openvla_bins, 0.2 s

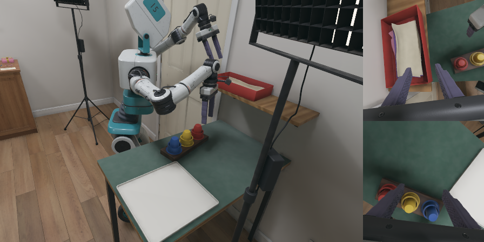R 132 -16 1051, -2 91 41, -43 37 -82, 90. L 196 -352 1162, 39 87 32, -75 50 -45, 55. Base. Camera 723, 8 -87 -48

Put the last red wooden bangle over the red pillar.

130 128 116 128 134 130 179 128 128 128 128 128 128 109 128 128 128
